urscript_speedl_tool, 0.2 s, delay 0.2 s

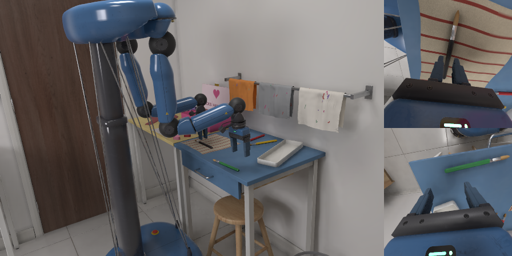R 191 544 1379, 5 100 3, -56 0 83, 76. L 24 588 1764, 0 100 0, 85 0 52, 24. Base. Camera 1431, -2 29 96, 100 7 0

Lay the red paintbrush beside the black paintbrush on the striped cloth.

speedl(in_tool([-0.130, 0.144, 0.017, -0.01, -0.15, -0.04]), a=5) # right
rq_move(71) # right
speedl(in_tool([0.064, -0.023, -0.046, -0.05, 0.03, 0.00]), a=5) # left
rq_move(180) # left
set_base([0.000, 0.000, 0.00])
